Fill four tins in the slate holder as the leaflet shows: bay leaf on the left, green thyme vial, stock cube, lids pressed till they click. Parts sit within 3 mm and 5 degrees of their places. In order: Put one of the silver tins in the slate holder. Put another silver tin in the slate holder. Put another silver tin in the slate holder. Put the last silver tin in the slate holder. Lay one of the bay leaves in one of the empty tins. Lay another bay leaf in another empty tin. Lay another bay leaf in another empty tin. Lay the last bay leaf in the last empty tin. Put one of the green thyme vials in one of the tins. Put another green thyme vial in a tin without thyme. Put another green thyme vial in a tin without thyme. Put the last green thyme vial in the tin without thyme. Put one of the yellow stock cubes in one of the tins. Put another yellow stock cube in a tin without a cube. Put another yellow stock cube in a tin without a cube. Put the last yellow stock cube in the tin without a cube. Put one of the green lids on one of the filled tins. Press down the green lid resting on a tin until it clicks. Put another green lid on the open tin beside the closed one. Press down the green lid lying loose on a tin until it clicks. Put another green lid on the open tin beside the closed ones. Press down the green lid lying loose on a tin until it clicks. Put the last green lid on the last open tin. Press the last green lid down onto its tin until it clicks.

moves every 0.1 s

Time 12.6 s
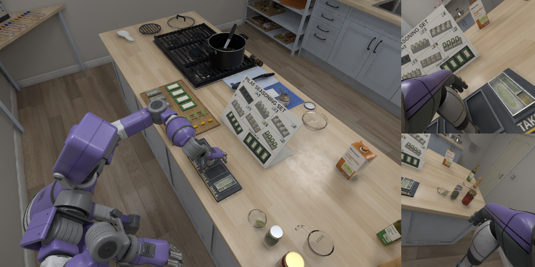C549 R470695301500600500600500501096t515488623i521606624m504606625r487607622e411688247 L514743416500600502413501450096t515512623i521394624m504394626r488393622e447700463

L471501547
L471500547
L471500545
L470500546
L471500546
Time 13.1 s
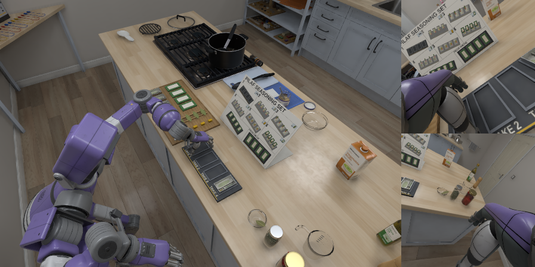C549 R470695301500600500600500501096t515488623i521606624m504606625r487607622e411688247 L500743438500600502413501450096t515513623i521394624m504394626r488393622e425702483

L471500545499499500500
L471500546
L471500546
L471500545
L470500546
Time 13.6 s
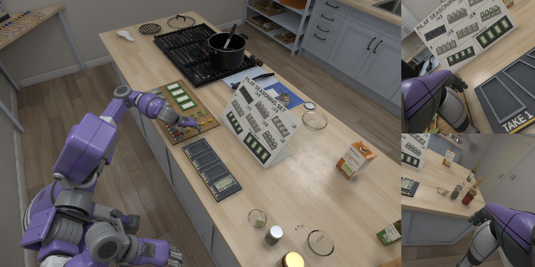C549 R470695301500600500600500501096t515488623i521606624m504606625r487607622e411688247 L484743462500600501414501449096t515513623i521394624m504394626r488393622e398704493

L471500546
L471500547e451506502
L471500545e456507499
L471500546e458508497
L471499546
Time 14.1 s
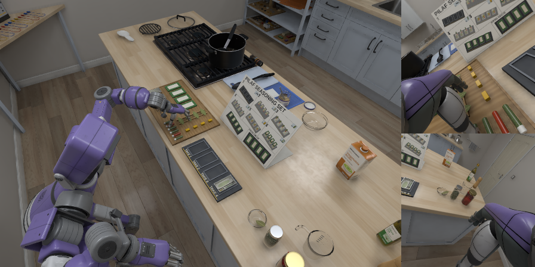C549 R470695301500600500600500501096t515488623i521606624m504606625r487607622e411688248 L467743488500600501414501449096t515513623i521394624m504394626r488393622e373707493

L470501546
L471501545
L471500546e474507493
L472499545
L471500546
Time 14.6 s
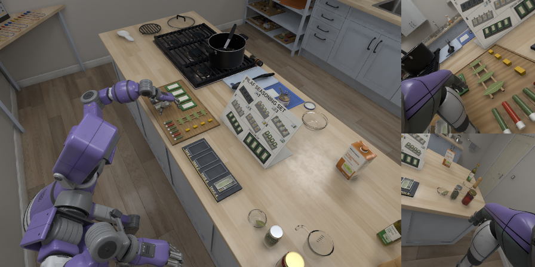C549 R470695301500600500600500501096t515488623i521606624m504606625r487607622e411688247 L453743510500600501414501449096t515513623i521394624m504394626r488393622e357710489

L472501544
L474503540
L481506529e494504498
L489508517e498505499
L495505508500500500500
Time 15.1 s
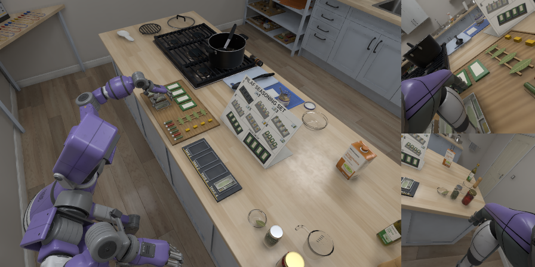C549 R470695301500600500600500501096t515488623i521606624m504606625r487607622e411688248 L440745529500600500414500449096t515513623i521394624m504394626r488393622e352711487

hold
hold
hold
L502507500
L502514501499499501500
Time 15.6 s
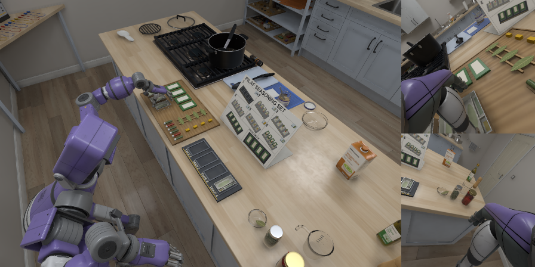C549 R470695301500600500600500501096t515488623i521606624m504606625r487607622e411688248 L440748531500600500414500449096t515513623i521394624m504394626r488393622e352711487

L501515501
L501512500500500500500t500497501i500507501m500502499r500503500
L500508499t500495501i500508501m500505499r500505500
L500504500t500495501
Lm500506500r500504500
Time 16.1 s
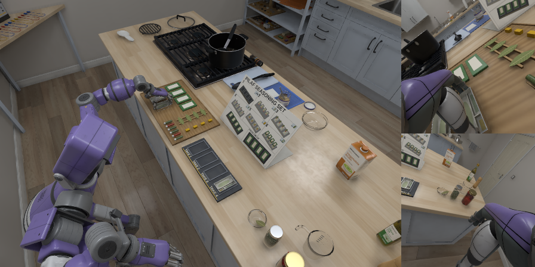C549 R470695301500600500600500501096t515488623i521606624m504606625r487607622e411688248 L440752531500600500414500449095t515510624i521401625m504398625r488398622e352711487

Lt500492502i500506501m500501500r500508500
Lt500485503i499510502m500502501
Lt500479504i499512502m500503501r500501500
L500499499m500504501r500502500
L501490498t500478502i500513501m500504500
L504480494t500479502
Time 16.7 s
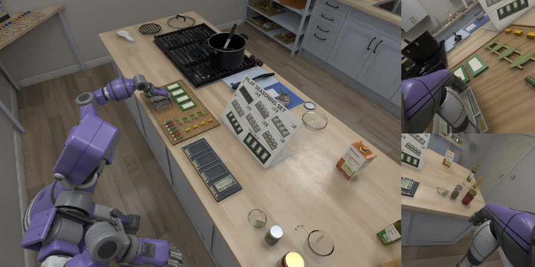C549 R470695301500600500600500501096t515488623i521606624m504606625r487607622e411688248 L440750530500600500414500449092t515507624i521402625m504401625r488401621e352711487

L514477480r500504501e505498503
L523483466500500499500t500480503e509499504
L529490457e512498505
L530497455t500481503i500512502r500502500e514495506
L530499454499500499500e519496507
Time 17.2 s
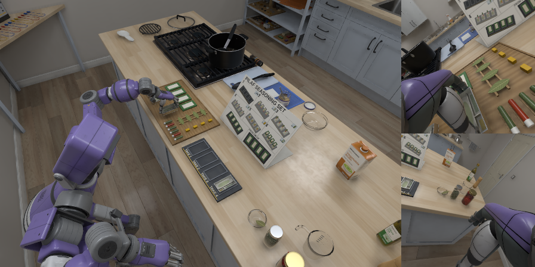C549 R470695301500600500600500501096t515488623i521606624m504606625r487607622e411688248 L452743513501600500414501449092t515508624i521402625m504401625r487401622e358709489

L531500453e523496508
L530500454t500480503i500513502r500503501e527496508
L530500455499501499500e531495507
L531500454e535495507
L530500454e539495505
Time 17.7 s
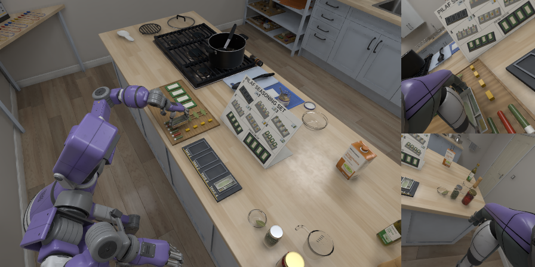C549 R470695301500600500600500501096t515488623i521606624m504606625r487607622e411688248 L470743487502600499414501449092t515508624i521402625m504401625r487401622e373707493

L530500454499500499500
L530500454
L530500455
L530500454
L530500455500500499500
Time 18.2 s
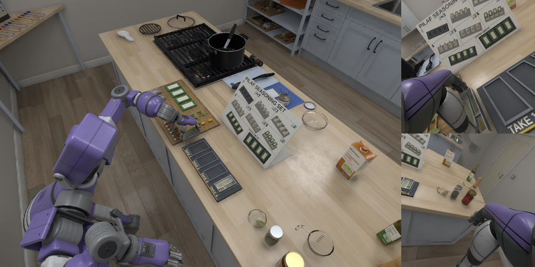C549 R470695301500600500600500501096t515488623i521606624m504606625r487607622e411688248 L486743462503600498414501449092t515508624i521402625m504401625r487401622e398705493

L530500455e550494487
L530500454499500499500e550493483
L530500454e548493480
L529500455500500499500
L530499454
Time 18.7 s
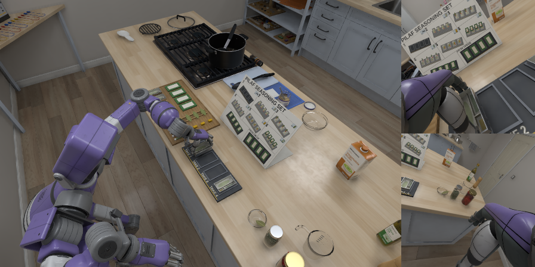C549 R470695301500600500600500501096t515488623i521606624m504606625r487607622e411688248 L503743438504600497414502449092t515508624i521402625m504401625r487401622e424702484

L530500454499501499500
L529501455
L528501457500500498500e536496465
L526502460
L520504471
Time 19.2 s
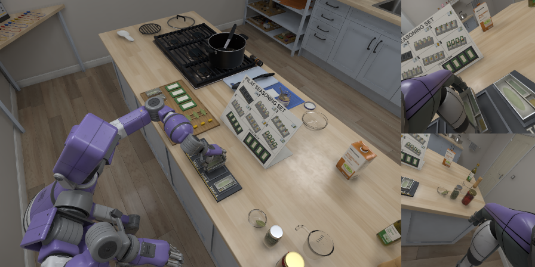C549 R470695301500600500600500501096t515488623i521606624m504606625r487607622e411688248 L518744416506600497414503449092t515508624i521402625m504401625r487401622e445700466

L512507481
L505505492
hold
hold
hold
hold
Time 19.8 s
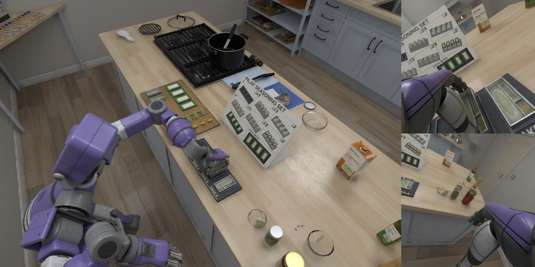C549 R470695301500600500600500501096t515488623i521606624m504606625r487607622e411688248 L520746413506600497414504449092t515508624i521402625m504401625r487401622e449702461

L499506499499500500500
L497511498499500501500
L498510499
L499507500
L498504501
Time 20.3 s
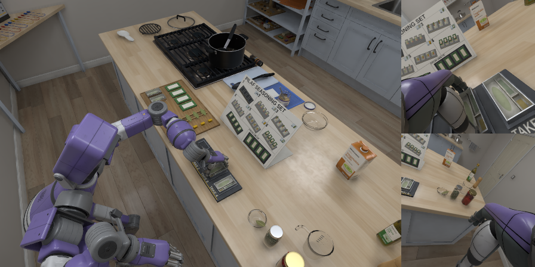C549 R470695301500600500600500501096t515488623i521606624m504606625r487607622e411688248 L519750412505600496414503449092t515508624i521402625m504401625r487401622e449703462

L496502502
L498502501502500503500
L500503499503500506500
L502504498503500505500t498481502i499514501r501503500
L503502499t499486502i499510501m499503500r501502500
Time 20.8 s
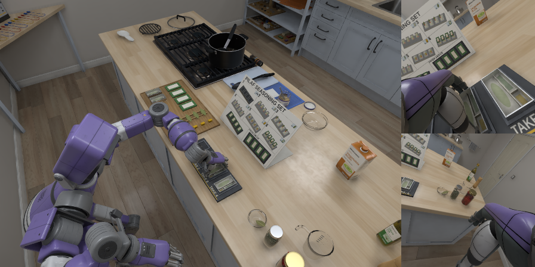C549 R470695301500600500600500501096t515488623i521606624m504606625r487607622e411688248 L518751412500600500414499449092t515508624i521402625m504401625r488401622e450703460

L502501500t500495501i500503501m500501500r500501500
L501502500t501500500i500499500m500499500r500499500
Lt501501500i500498500m500498500r500498500
Lt501501500i500498500m500498500r500498500
Lt501501500i500498500m500497500r500497500
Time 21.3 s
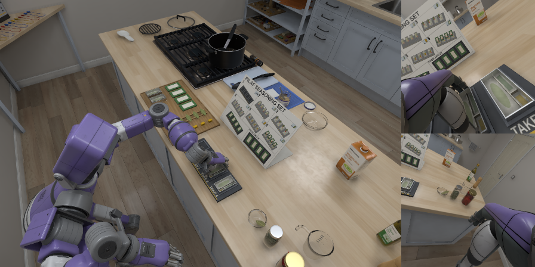C549 R470695301500600500600500501096t515488623i521606624m504606625r487607622e411688248 L519752412500600500414499449096t515511623i521399625m504399625r488399622e450704459

Lt500502499i500495499m500495500r500495500
Li500495499
Lt500501500r500497500
hold
L500499500i500501500
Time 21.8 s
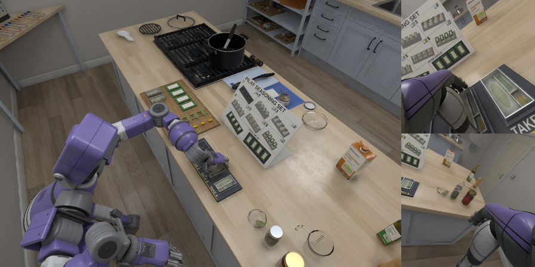C549 R470695301500600500600500501096t515488623i521606624m504606625r487607622e411688248 L519752412500600500414499449096t515513623i521393624m504394625r488393622e450704459

L498491503e497492504
L495480507
L487478520
L478484534
L472492544
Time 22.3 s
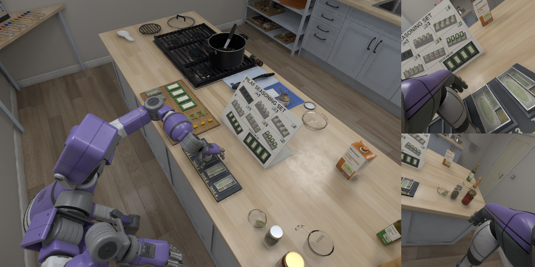C549 R470695301500600500600500501096t515488623i521606624m504606625r487607622e411688248 L512744422500600500414500449096t515513623i521394624m504394625r488393622e444700467

L470497548
L469499548e457501537
L469500547e454500533
L470500547
L470500548
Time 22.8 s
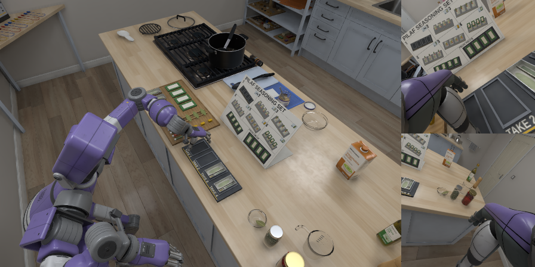C549 R470695301500600500600500501096t515488623i521606624m504606625r487607622e411687247 L497743445500600499414500449096t515513623i521394624m504394625r488393622e421701485

L469501548
L469500548
L469500548
L469500548
L470500548
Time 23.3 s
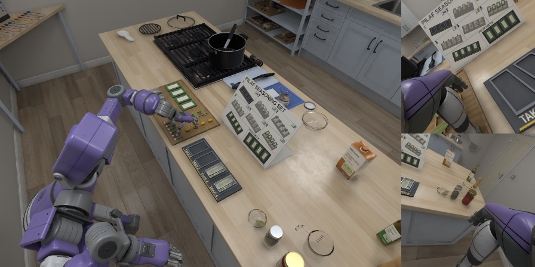C549 R470695301500600500600500501096t515488623i521606624m504606625r487607622e411687247 L479744473500600499414500449096t515513623i521394624m504394625r488393622e392704494

L470500548e452507502
L469500548e454508499
L469500548e457509497
L470499547e462506494
L470501547e466506493
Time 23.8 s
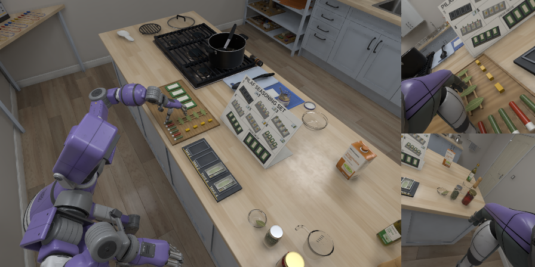C549 R470695301500600500600500501096t515488623i521606624m504606625r487607622e411688248 L462743498500600499414500449096t515513623i521394624m504394625r488393622e368708492

L470501547e470506493
L469500547
L469499549
L469500548
L470500548e488505495
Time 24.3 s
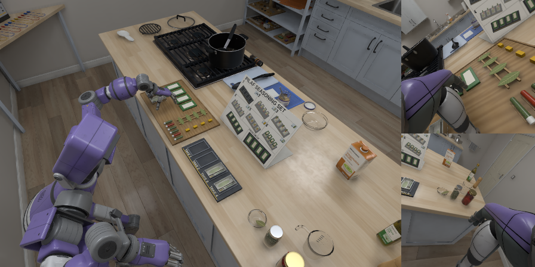C549 R470695301500600500600500501096t515488623i521606624m504606625r487607622e411688247 L447743521500600499414500449096t515513623i521394624m504394625r488393622e356710488

L469500548e492505497
L471501546e496504498
L472502543e499503499
L479505533
L486508522
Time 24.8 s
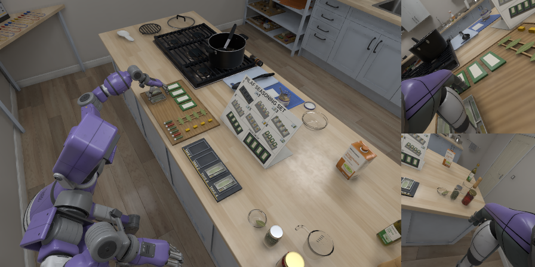C549 R470695301500600500600500501096t515488623i521606624m504606625r487607622e411688248 L431745544500600499414500449096t515513623i521394624m504394625r488393622e354712488

L494507511
hold
hold
hold
L499506500501500500500
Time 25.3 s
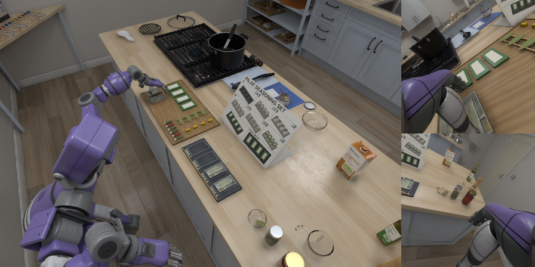C549 R470695301500600500600500501096t515488623i521606624m504606625r487607622e411688248 L431746546500600500414500449096t515513623i521394624m504394625r488393622e355712488

L499513501
L500515501
L501511500t500497501i500508502m500503500r500503500
L500507500t500495501m500505500r500505500
L500504500i500506501m500505500
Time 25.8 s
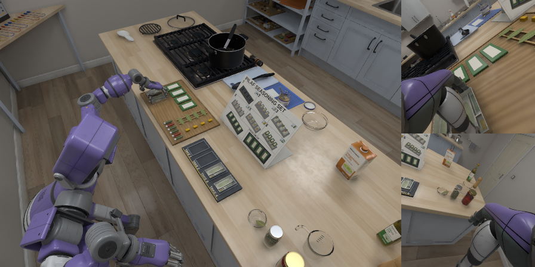C549 R470695301500600500600500501096t515488623i521606624m504606625r487607622e411688248 L430752546500600500414500449096t516510624i521400625m504398625r488397622e354713487

Li500501500m500505500r500504500
Lt499494502i500503501m500501500r500507500
Lt500487503i500507501m500501500
Lt500479504i499511502m500503501r500501500
L500499499t500478503r500502500
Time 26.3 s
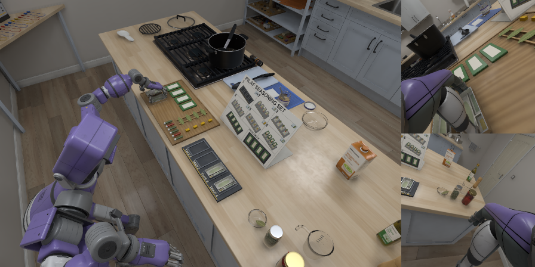C549 R470695301500600500600500501096t515488623i521606624m504606625r487607622e411688248 L430752546500600500414500449092t515508624i521401625m504400626r488401621e354713487

L501490498i500511502m500504501
L504481494t500481502m500505500r500504501
L513478481500500499500i500513502
L523482467e501499500
L528490458e501500500
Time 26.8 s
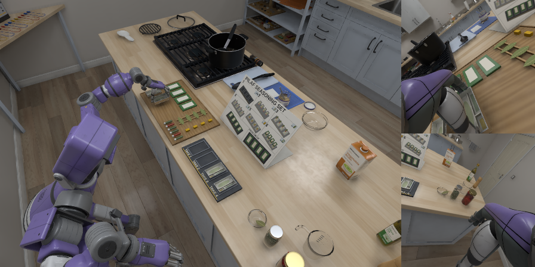C549 R470695301500600500600500501096t515488623i521606624m504606625r487607622e411688248 L436744538501600500414501449092t515507624i521401625m504400626r488401622e354711487

L529496456499500499500e502499501
L530500455e506496504
L529500455e509497505
L530500455499500499500e513497506
L530500455e517497507
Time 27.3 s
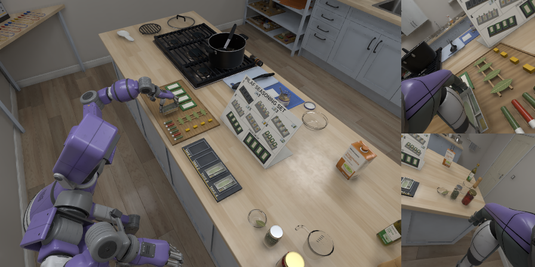C549 R470695301500600500600500501096t515488623i521606624m504606625r487607622e411688248 L452743515502600500414501449092t516507624i521401625m504400625r488401622e358710489

L529500456e521496507
L529500456499500499500e525496508
L530500455
L530500454
L530500454499501499500
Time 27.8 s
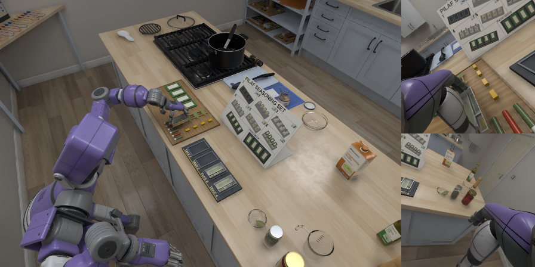C549 R470695301500600500600500501096t515488623i521606624m504606625r487607622e411688248 L469743489503600499414502449092t516507624i521401625m504400625r488401622e371707493

L530500455
L530500455
L530500455
L530500455499500499500
L529500455
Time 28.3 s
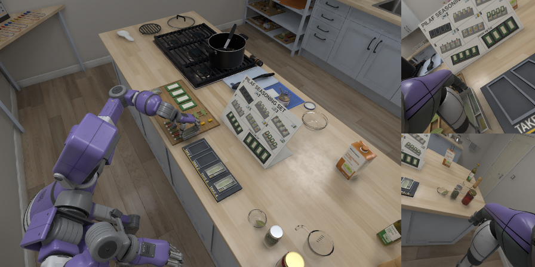C549 R470695301500600500600500501096t515488623i521606624m504606625r487607622e411688248 L485743466504600497414502449092t516507624i521401625m504400625r488401622e395705494

L529500456e550494490
L530500455500500499500e551492485
L531499455
L530500455499500499500
L527501458499500499500
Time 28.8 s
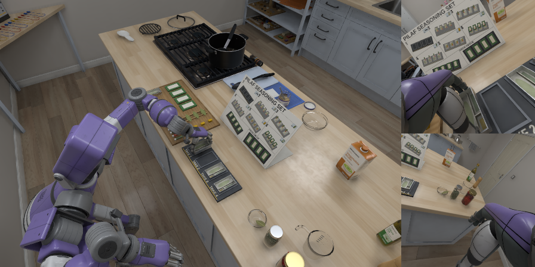C549 R470695301500600500600500501096t515488623i521606624m504606625r487607622e411688248 L501744442505600497414503449092t516507624i521401625m504400625r488401622e421702485

L525502461
L519505471
L511507483
L505504492e506497495
Le501496499
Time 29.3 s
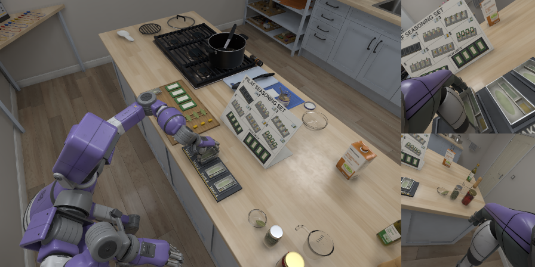C549 R470695301500600500600500501096t515488623i521606624m504606625r487607622e411687247 L509745431506600497414503449092t516507624i521401625m504400625r488401622e434702477

L500500500
hold
hold
hold
L500499501
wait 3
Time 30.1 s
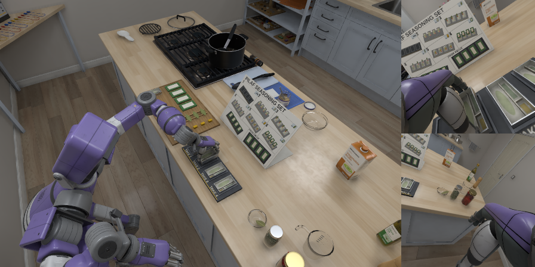C549 R470695301500600500600500501096t515488623i521606624m504606625r487607622e411687247 L509746431506600497414503449092t516507624i521401625m504400625r488401622e434701477

L498506499
L497511498
L498511498
L499508499
L497504500
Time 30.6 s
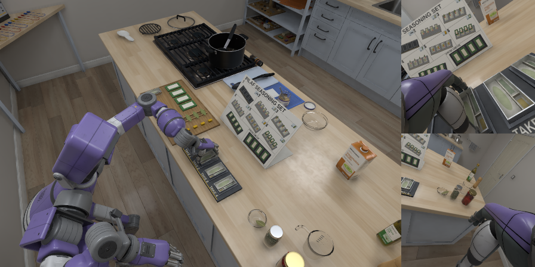C549 R470695301500600500600500501096t515488623i521606624m504606625r487607622e411687247 L508750431506600497414503449092t516507624i521401625m504400625r488401622e434703477

L496502501
L498502500502500503500
L501504499504500506500
L503504499503500505500
L503502500t500486502i499509501m500503500r500503500
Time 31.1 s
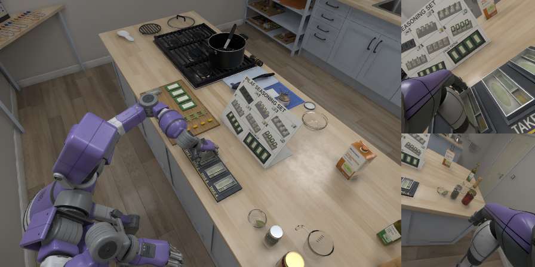C549 R470695301500600500600500501096t515488623i521606624m504606625r487607622e411687247 L508751431500600500414500449092t516507624i521401625m504400625r488401622e436703476

L501501500t500495501i500503501m500501500r500501500
L500501500t500501500i500499500m500499500r500499500
Li500498500m500498500r500498500
L500501500t500501500i500498500m500498500r500498500
Lt500501500i500498500m500497500r500497500
Lt500503499i500496499m500495500r500495500
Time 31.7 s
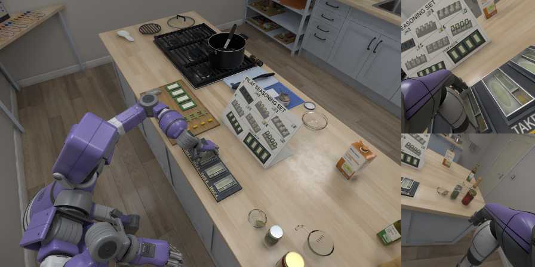C549 R470695301500600500600500501096t515488623i521606624m504606625r487607622e411687247 L508752431500600500414500449096t516511624i521397625m504398625r488398622e436703475

hold
Lr500497500
hold
L499494501
L497484504t500499500
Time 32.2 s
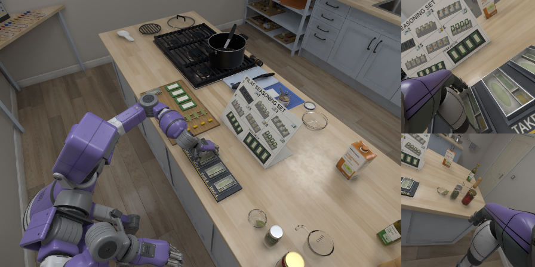C549 R470695301500600500600500501096t515488623i521606624m504606625r487607622e411687247 L508752431500600500414500449096t516513623i521394624m504394625r487393622e436703475

L491479515
L481482530
L473488541
L471494546
L470499547
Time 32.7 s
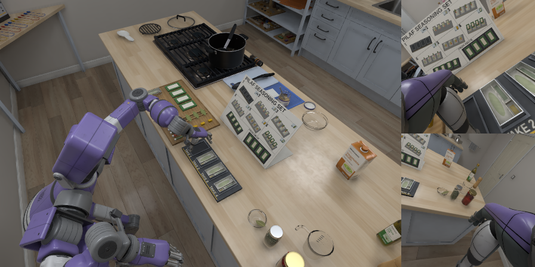C549 R470695301500600500600500501096t515488623i521606624m504606625r487607622e411687247 L499743444501600500414501449096t516512623i521394624m504394625r487393622e420702486

L470501546
L469500548
L469500548
L470500547
L470500547e452506505
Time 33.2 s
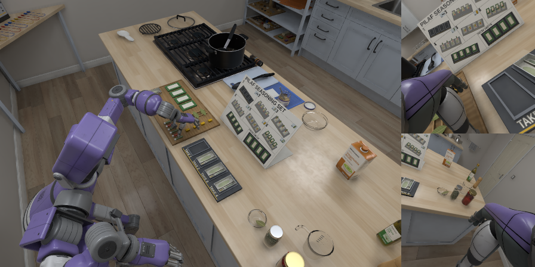C549 R470695301500600500600500501096t515488623i521606624m504606625r487607622e411687247 L481743471501600500414501449096t516512623i521394624m504394625r487393622e392704494

L470500547e454508502
L470500547e456509499
L470500547e459507497
L470500547e463506495
L470500547e467506493
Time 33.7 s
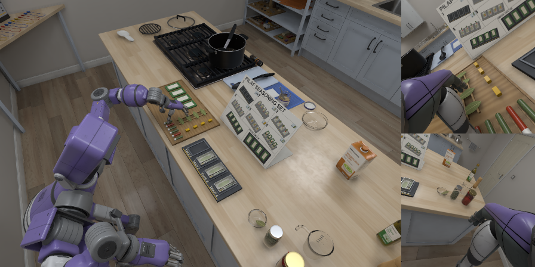C549 R470695301500600500600500501096t515488623i521606624m504606625r487607622e411688248 L466743494500600500414500449096t516512623i521394624m504394625r487393622e369708492

L470500546e472506493
L469500548e475505493
L470500547e480505493
L469501548e483505494
L470500547e487504495
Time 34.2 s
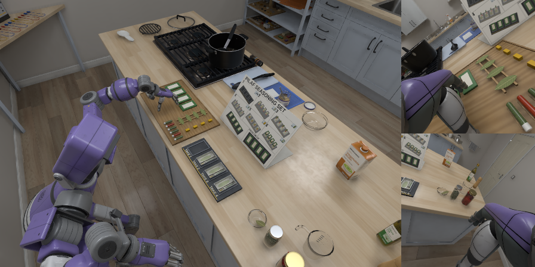C549 R470695301500600500600500501096t515488623i521606624m504606625r487607622e411688247 L448743521501600500414500449096t516512623i521394624m504394625r487393622e357711489

L470500547e493503497
L471499546e497501499
L470500546e500501500
L470500547e505501502
L471501545e508500503
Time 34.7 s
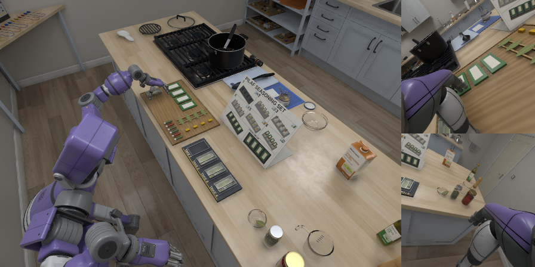C549 R470695301500600500600500501096t515488623i521606624m504606625r487607622e411688247 L432743545501600499414500449096t516512623i521394624m504394625r487393622e356712488

L472502543e512498505
L477504536e513497505
L485507524e510500503
L492507513501499501500
L497503505
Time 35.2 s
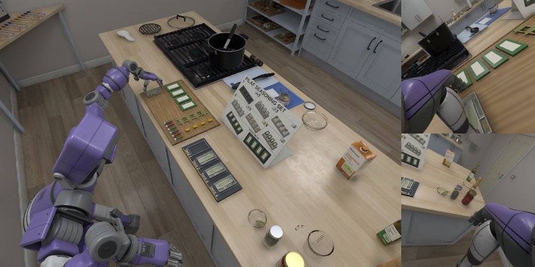C549 R470695301500600500600500501096t515488623i521606624m504606625r487607622e411688247 L421746561501600499414500449096t516512623i521394624m504394625r487393622e361712490

hold
L500500500
hold
hold
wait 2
L501507500500501500500
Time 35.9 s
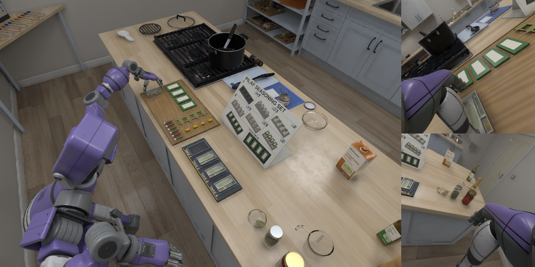C549 R470695301500600500600500501096t515488623i521606624m504606625r487607622e411688247 L421746562500600500414500449096t516512623i521394624m504394625r487393622e361712490

L502514500
L501515500
L500512500t499492502i500502501m500503500r500503500
L500508500i500504501m500505500r500505500
L500504500i500504501r500505500
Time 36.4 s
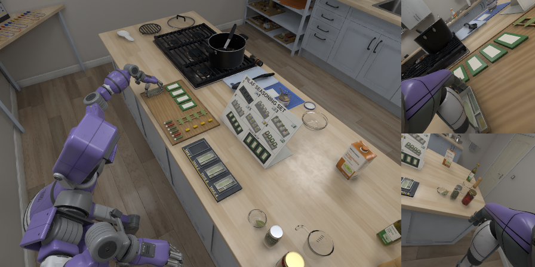C549 R470695301500600500600500501096t515488623i521606624m504606625r487607622e411688247 L421752562500600500414500450095t515507624i521397625m504397625r488397622e361713490

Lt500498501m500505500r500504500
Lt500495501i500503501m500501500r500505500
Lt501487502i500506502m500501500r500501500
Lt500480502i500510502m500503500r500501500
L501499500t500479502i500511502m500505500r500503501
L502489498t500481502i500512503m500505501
